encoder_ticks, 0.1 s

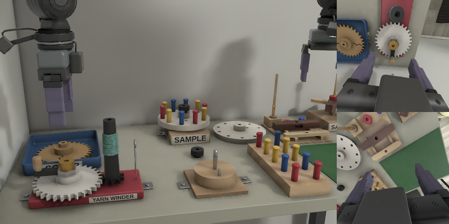R joints 7 -6 -37 85 -4 -94 41, 391 28 184, 0 0 -100, 0 -100 0, 94. L joints -60 28 47 98 -65 -29 -36, 15 582 175, 0 0 -100, -97 -26 -1, 74. Torso joints 706. Base. Camera -595 263 388, 94 17 -31, 18 -98 0
2126,1985,1631,3014,1998,981,2519,94,1360,2363,2584,3161,1307,1715,1635,74,706,0,0,2048

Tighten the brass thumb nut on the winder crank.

2126,1985,1631,3013,1998,982,2519,94,1350,2354,2637,3202,1235,1711,1675,94,707,0,0,2048
